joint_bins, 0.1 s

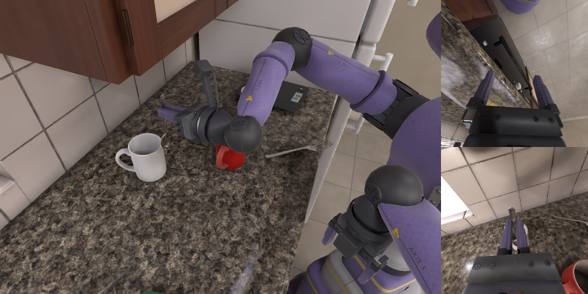R joints -52 143 50 96 38 -99 -65, 490 -299 213, 54 -82 -16, -84 -54 -6, 7. L joints 95 28 -76 125 95 -102 108, 276 35 81, 4 1 -100, -18 98 0, 68. Torso joints 339. Camera 564 167 548, -28 -68 -68, -93 37 1

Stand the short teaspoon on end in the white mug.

125 128 122 123 117 133 131 0 128 128 128 128 128 128 128 255 128
